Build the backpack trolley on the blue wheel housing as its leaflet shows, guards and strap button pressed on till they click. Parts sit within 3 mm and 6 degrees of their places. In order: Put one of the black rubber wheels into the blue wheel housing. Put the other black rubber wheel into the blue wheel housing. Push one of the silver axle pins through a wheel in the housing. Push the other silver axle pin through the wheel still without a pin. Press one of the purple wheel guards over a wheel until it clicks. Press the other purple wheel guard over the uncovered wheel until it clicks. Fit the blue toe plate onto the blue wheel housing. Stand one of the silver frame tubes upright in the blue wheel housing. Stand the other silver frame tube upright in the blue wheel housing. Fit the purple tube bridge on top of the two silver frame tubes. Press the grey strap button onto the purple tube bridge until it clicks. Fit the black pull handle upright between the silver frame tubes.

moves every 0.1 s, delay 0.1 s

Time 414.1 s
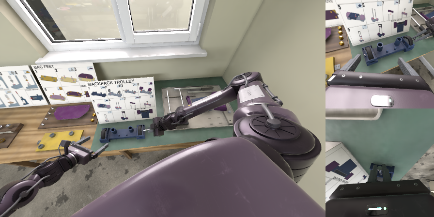C554 R477670329441579516509526404014e581572328 L412648302527560575594500466110e381569184 E470554

R497499499
R496499499
R496499498
R495499498
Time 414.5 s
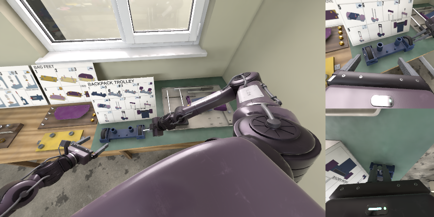C554 R476670329441579516509526404014e580572328 L412648302527560575594500466110e381569184 E470554

R495500498
R495500499
R494499499
R492499499
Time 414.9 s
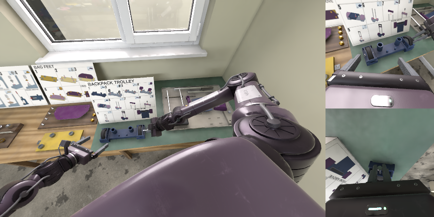C554 R474670328441579516509526404014e578573329 L412648302527560575594500466110e381569184 E470554

R494499499
R497500499
hold
R500499499
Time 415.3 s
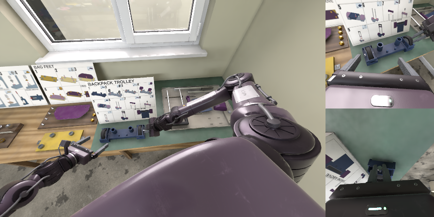C554 R471670328441579516509526404014e576574330 L412648302527560575594500466110e381569184 E470554

hold
hold
R500499500500500500510
hold
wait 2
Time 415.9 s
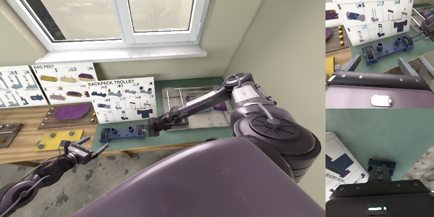C554 R471670328441579516509526404014e576574330 L412648302527560575594500466110e381569184 E470554

hold
hold
R502500499
R506500500
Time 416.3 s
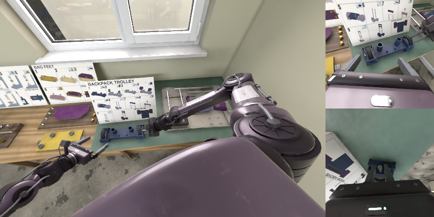C554 R471670328441579516509526404024e576574330 L412648302527560575594500466110e381569184 E470554

R510500500
R512500501
R511500501
R507500500
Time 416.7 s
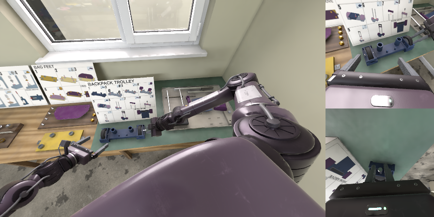C554 R474670329441579516509526404024e579573329 L412648302527560575594500466110e381569184 E470554

hold
hold
R500499499500500500477
hold
hold
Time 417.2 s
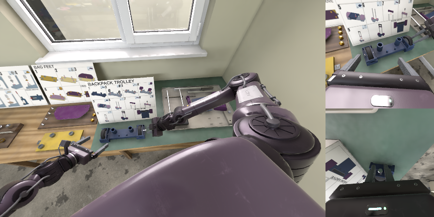C554 R475670329441579516509526404024e580573328 L412648302527560575594500466110e381569184 E470554

hold
hold
hold
hold
